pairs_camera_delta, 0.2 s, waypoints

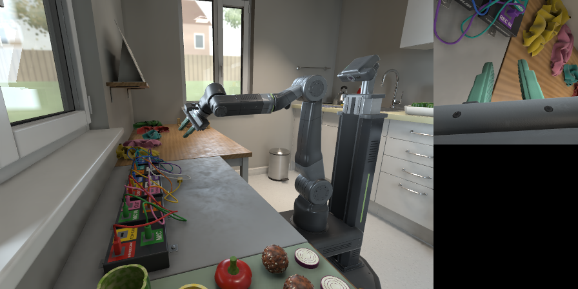R -144 -56 924, -63 60 50, -55 -80 26, 30. Base. Camera 1103, -2 -97 -25

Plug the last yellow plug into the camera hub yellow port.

position x=+14 y=+17 z=-32 rotation rx=+15.6 ry=-1.6 rz=-11.0 | base forward=+0 left=+0 turn_left=+0.0
